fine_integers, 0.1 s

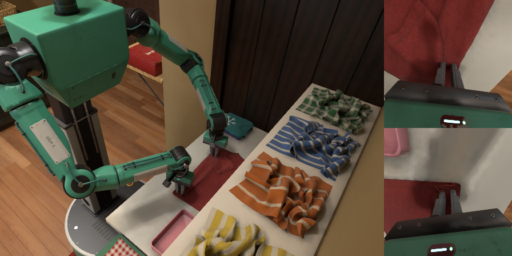R 465 85 797, 1 0 -100, -96 -27 -1, 12. L 453 360 797, 0 1 -100, -97 -24 -1, 12. Base. Camera 950 -490 1812, -45 60 -66, 78 62 3
46515,8504,79658,-24972,18935,-94,1243,45252,35979,79663,-24649,19366,-1,1209,0,0,0

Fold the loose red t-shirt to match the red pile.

45967,8184,79377,-25296,18591,-12,1240,43738,35630,79456,-24965,19119,16,1212,2,-1,-3
